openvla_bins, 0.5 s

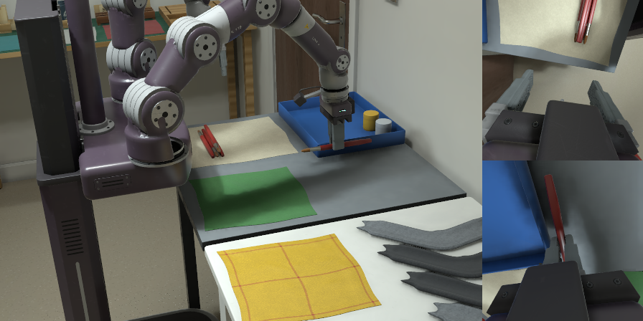R 243 -44 1720, 10 89 45, 25 42 -87, 12. L -101 -252 1968, 11 97 19, -96 15 -22, 94. Base. Camera 766, -5 -90 -43

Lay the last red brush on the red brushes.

85 107 136 126 82 105 24 128 128 128 128 128 128 255 128 128 128
